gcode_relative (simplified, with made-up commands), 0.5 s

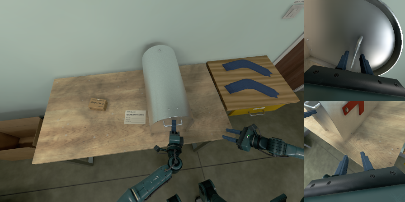R 425 -235 956, 64 38 -66, 51 -86 0, 38. L 571 25 1005, 87 -44 -22, 22 -5 97, 34. Base. Camera 372 222 1728, 46 -17 -87, -37 -93 -1

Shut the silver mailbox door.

T2 G91 G1 X-72.6 Y36.3 Z17.1 A-0.1 B-0.8 C0.0 S33.6
